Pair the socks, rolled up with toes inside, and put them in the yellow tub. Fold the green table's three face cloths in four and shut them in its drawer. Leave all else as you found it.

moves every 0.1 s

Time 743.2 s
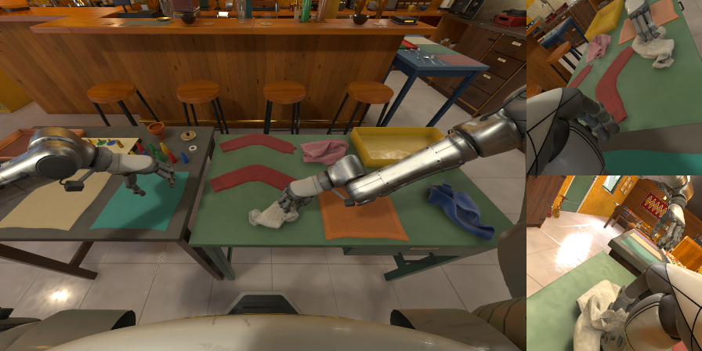C550 R523639329474596497404474490005t517543634i525563634m506565635r489560631e619537315 L414615334500600500413500450069t512492634i525406635m507407635r489406631e346565249 E500550

hold
hold
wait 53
R501500500 B499500500
R501500502 B498500500
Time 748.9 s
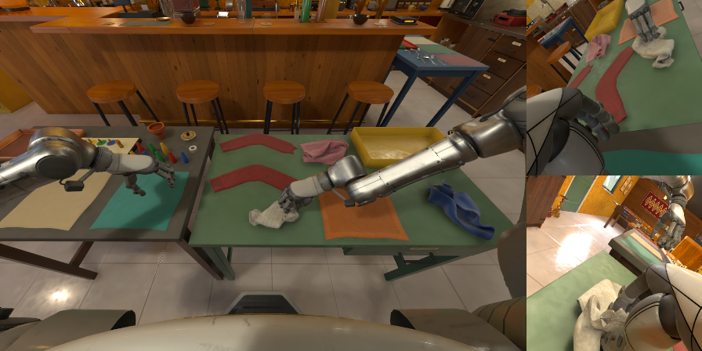C550 R523640329474596497404474490005t517543634i525563634m506565635r489560631e619537315 L414615334500600500413500450069t512492634i525406635m507407635r489406631e346565249 E500550

R502499503 B497501500
R502499503 B495501500
R502500504 B494502500
R503500505 B493502500
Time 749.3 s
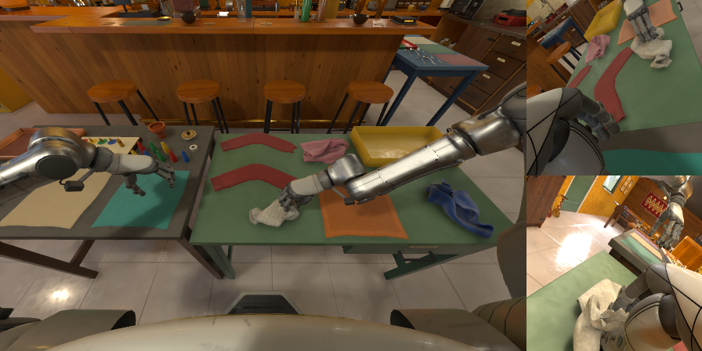C550 R524640330474596497404474490005t517543634i525563634m506565635r489560631e618536316 L414615333500600500413500450069t512492634i525406635m507407635r489406631e346565249 E500550

R503499507 B492502500
R503500509 B491502500
R503500510 B490502500
R504500511 B488503500
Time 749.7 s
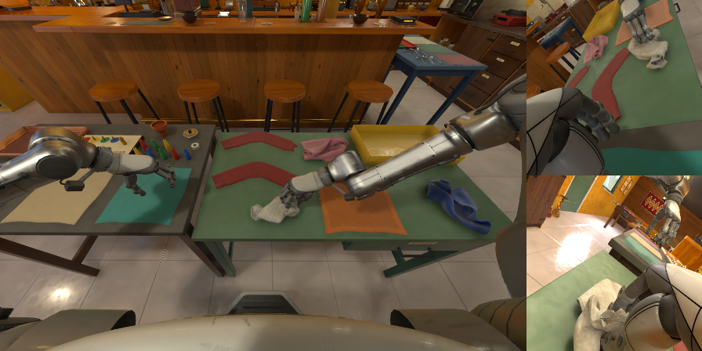C550 R525640334474596497404474490005t517543634i525563634m506565635r489560631e616534317 L414615334500600500413500450069t512492634i525406635m507407635r489406631e346565249 E500550

R504499511 B487503500
R504499512 B487503500
R504500513 B486503500
R505501514 B485503500
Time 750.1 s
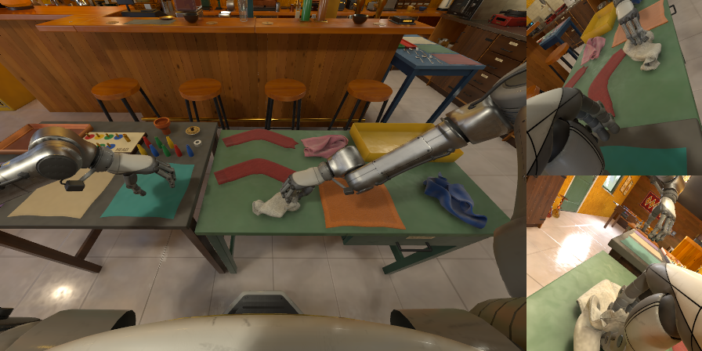C550 R526640340474596497404474490005t517543634i525563634m506565635r489560631e613532319 L415615334500600500413500450069t512492634i525406635m507407635r489406631e347565249 E500550

R504500514 B485503500
R504499515 B485503500
R505500516 B484504500
R505500516 B483504500
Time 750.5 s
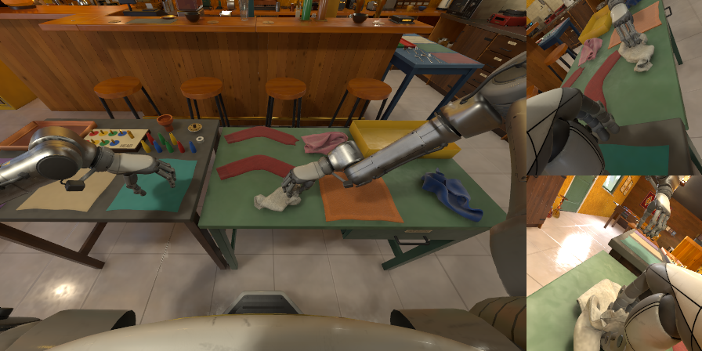C550 R528640346474596497404474490005t517543634i525563634m506565635r489560631e610531321 L415615333500600500413500450069t512492634i525406635m507407635r489406631e347565249 E500550

R504499515 B483503500
R505500516e485496508 B483503500
R506500517 B482503499
R505500517 B482504499
